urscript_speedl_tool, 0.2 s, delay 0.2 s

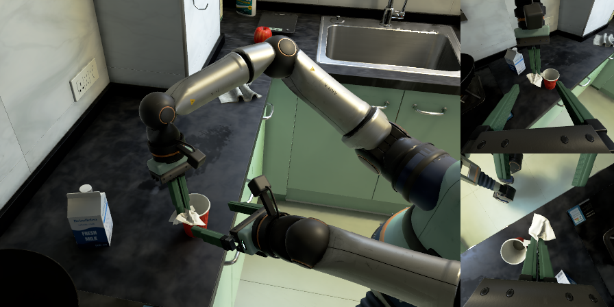R -94 640 590, 15 97 -17, -74 -1 -68, 2. L -24 581 520, -59 49 64, 73 0 68, 78. Camera 782, 0 63 77, 100 0 0

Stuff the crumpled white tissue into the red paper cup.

speedl(in_tool([0.000, 0.000, 0.000, 0.00, 0.00, 0.00]), a=5) # right
rq_move(239) # right
speedl(in_tool([-0.012, -0.013, 0.147, -0.01, -0.02, -0.01]), a=5) # left
rq_move(86) # left
